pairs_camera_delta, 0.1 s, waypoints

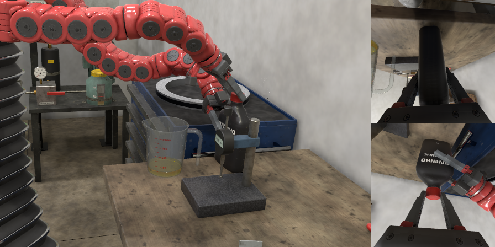R 145 -83 1197, 54 58 60, -51 -34 79, 38. L 138 34 1249, 33 83 -45, 88 -11 46, 55. Camera 573, 7 -93 -36

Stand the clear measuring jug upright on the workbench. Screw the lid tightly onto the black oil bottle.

R: position x=-2 y=+4 z=+3 rotation rx=-1.9 ry=+22.0 rz=+8.9 grip=-10 | L: position x=+0 y=-1 z=+0 rotation rx=+0.3 ry=+0.5 rz=+0.2 grip=-9
